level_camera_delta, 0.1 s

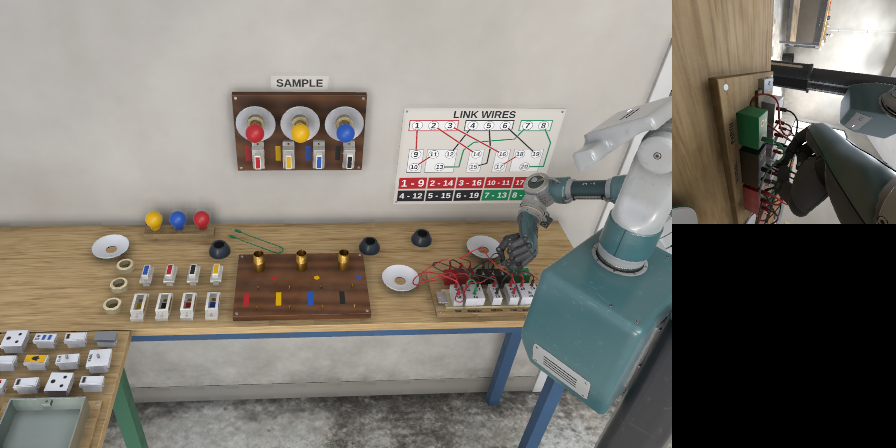R 445 989 1095, -79 56 -26, 31 0 -95, 0, tips 17 38 107, 19 54 109, 6 45 62, -10 43 56, -22 41 51. Base. Camera 1916, 2 63 78, 100 -3 0

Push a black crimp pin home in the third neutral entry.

R500506500500500500500t505526479i506475477m500500500r500500500l501499500 B500500500
